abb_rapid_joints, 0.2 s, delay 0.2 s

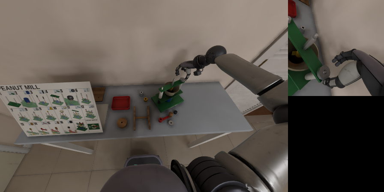R joints 125 66 58 92 -68 -54 -15, 543 -260 178, 0 -1 -100, 82 57 0, 44, tips 12 8 105, 20 65 105, 5 64 105, -9 34 55. Torso joints 761. Base. Head -4 54. Camera 122 -9 574, 59 -4 -81, -7 -100 0
MoveAbsJ [124.9,66.3,58.0,92.1,-68.0,-54.2,-15.3], vmax, fine, tool0;
g_MoveTo 43.8;
Set_thumb [11.7,8.2,104.7];
Set_index [20.2,64.7,105.1];
Set_middle [4.9,64.3,105.4];
Set_ring [-8.5,34.1,55.0];
Set_torso [760.6];
Set_base [0.0,0.0,0.0];
Set_head [-3.8,54.0];

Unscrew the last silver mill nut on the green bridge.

MoveAbsJ [125.0,64.2,58.4,95.3,-70.3,-52.6,-9.5], vmax, fine, tool0;
g_MoveTo 33.9;
Set_thumb [13.2,18.8,103.8];
Set_index [20.1,64.6,105.9];
Set_middle [4.8,64.4,105.3];
Set_ring [-8.5,34.2,54.7];
